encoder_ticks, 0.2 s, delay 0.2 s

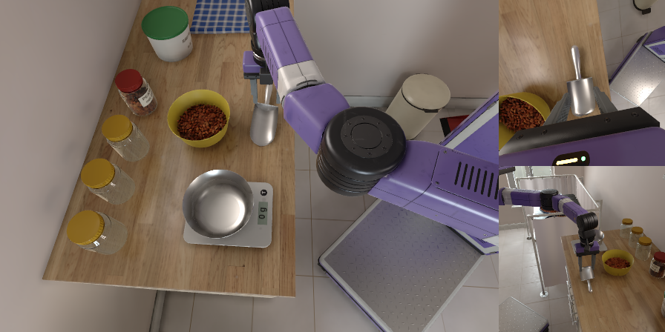R joints 60 89 89 57 -89 -90 17, 345 -667 94, 0 1 -100, -71 70 1, 52. Torso joints 454. Camera 691 -299 710, -25 -35 -90, -75 66 -5
2731,3057,3058,2701,1041,1018,2242,52,454

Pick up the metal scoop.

2747,3053,3058,2682,1048,1026,2252,52,454
